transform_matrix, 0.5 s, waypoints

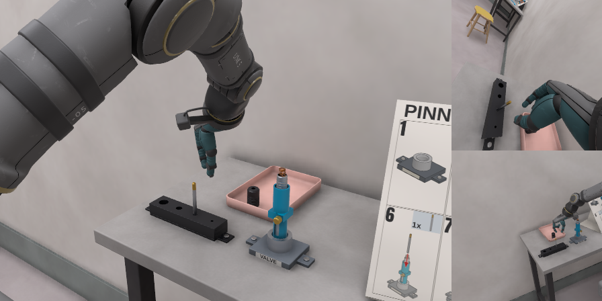R 573 126 930, 0 1 -100, 57 82 1, 11, tips 13 23 105, 13 56 106, 5 37 62. Base. Camera -23 -360 1284, 74 55 -39, 59 -80 -1
matrix: -0.820 0.572 0.003 0.573 0.572 0.820 0.009 0.126 0.002 0.009 -1.000 0.930; gripper: 0.011; thumb: 0.013 0.023 0.105; index: 0.013 0.056 0.106; middle: 0.005 0.037 0.062
base: 0.000 0.000 0.000

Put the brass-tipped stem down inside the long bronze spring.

matrix: -0.827 0.562 0.004 0.569 0.562 0.827 0.006 0.155 0.000 0.007 -1.000 0.888; index: 0.012 0.057 0.106
